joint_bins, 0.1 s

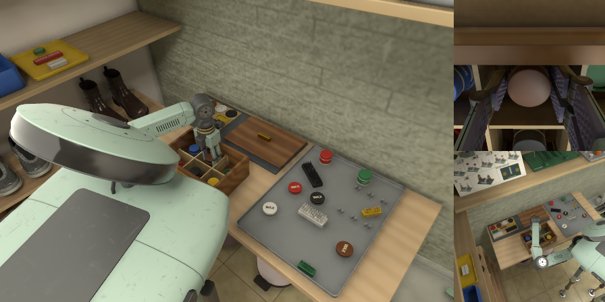R joints -78 103 75 119 71 96 -28, 612 111 44, 0 0 -100, -28 -96 0, 46. Torso joints 593. Base. Camera -90 -350 864, 64 35 -69, 41 -91 -8

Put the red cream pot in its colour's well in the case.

128 129 126 127 126 129 128 97 128 128 128 128
